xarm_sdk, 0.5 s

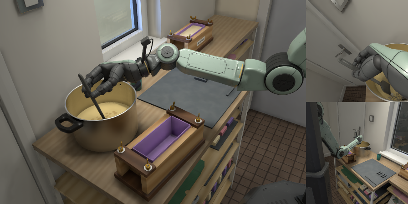R 793 -216 236, 74 63 -24, 62 -78 -11, 13, tips 19 38 149, 30 69 150, 8 71 149, -13 51 67. Base. Camera 757 498 703, -16 -78 -60, -97 24 -4
arm.set_servo_cartesian([793.2, -216.2, 235.8, -155.1, -74.9, 14.6])
arm.set_gripper_position(97)
arm.move_thumb(18.8, 37.7, 148.6)
arm.move_index(30.5, 69.5, 149.6)
arm.move_middle(8.4, 70.5, 149.3)
arm.move_ring(-13.4, 51.3, 67.4)
base.move(0.0, 0.0, 0.0)

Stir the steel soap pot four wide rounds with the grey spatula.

arm.set_servo_cartesian([794.3, -217.1, 235.7, -154.0, -74.5, 14.1])
arm.set_gripper_position(0)
arm.move_thumb(21.4, 56.4, 142.8)
arm.move_index(28.8, 59.6, 146.1)
arm.move_middle(7.3, 62.4, 145.4)
arm.move_ring(-13.3, 50.5, 67.9)
base.move(0.1, 0.0, 0.0)
